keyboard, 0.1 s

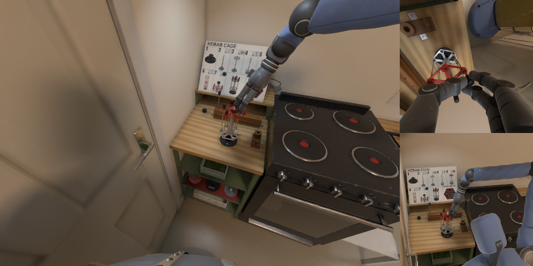R 174 398 544, -42 90 -11, -55 -35 -76, 0, tips 0 -9 174, 15 15 178, -15 -1 173. Base. Camera 656, 0 71 70, 100 0 0

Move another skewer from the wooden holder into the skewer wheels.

-
